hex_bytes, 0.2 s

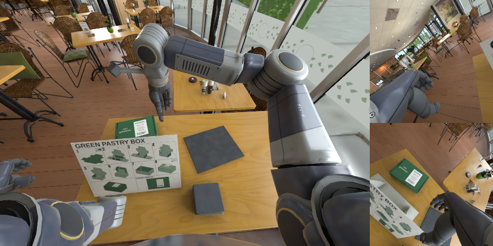R -92 347 320, 11 91 -41, -23 42 88, 73, tips 15 3 124, 21 91 125, 4 91 125, -13 91 122, -27 89 109. L -579 472 140, -23 93 30, 56 38 -74, 41, tips 15 -19 124, 21 -75 125, 4 -75 125, -13 -76 122, -28 -77 109. Base. Head -3 52. Camera 695, 0 78 62, 100 0 0

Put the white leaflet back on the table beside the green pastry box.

7F27FE8028008008003EB800800800800800800800800800800800800800800800800800800800800800918800800800800800800800800800800800800800800800800800800800800
